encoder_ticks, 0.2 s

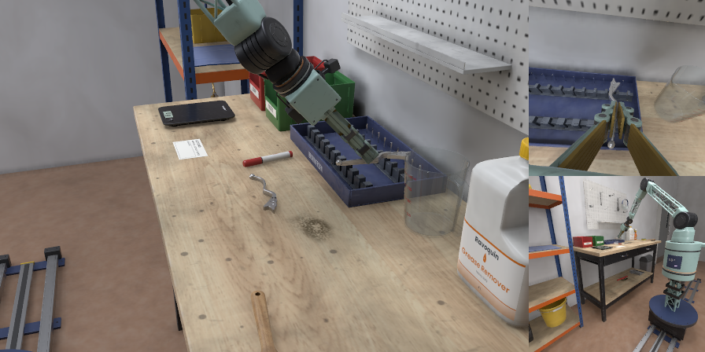R joints 101 46 96 110 10 60, -113 -1036 470, 4 -67 -74, -100 -5 -1, 5. Torso joints 144. Base. Camera -1220 -653 970, 89 -12 -43, -15 -99 -2
3197,2574,3141,3303,2166,2725,5,144,0,0,2048

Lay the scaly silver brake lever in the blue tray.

3182,2580,3127,3427,2137,2634,0,144,0,0,2048
